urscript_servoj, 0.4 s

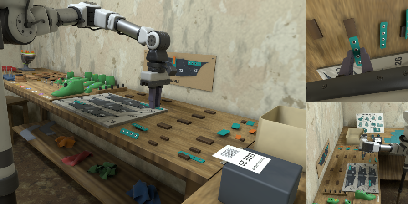R joints -17 103 101 117 83 74 1, 573 -282 75, 0 0 -100, -99 15 0, 17. Torso joints 636. Base. Camera -92 -689 280, 82 51 -24, 54 -84 6
servoj([-0.2915, 1.8019, 1.7671, 2.0415, 1.4482, 1.2899, 0.0138])
rq_move(216)
set_torso([0.636])
set_base([0.000, 0.000, 0.0000])

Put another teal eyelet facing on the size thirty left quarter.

servoj([-0.5360, 1.8137, 1.7715, 2.0694, 1.4466, 1.2819, 0.2322])
rq_move(234)
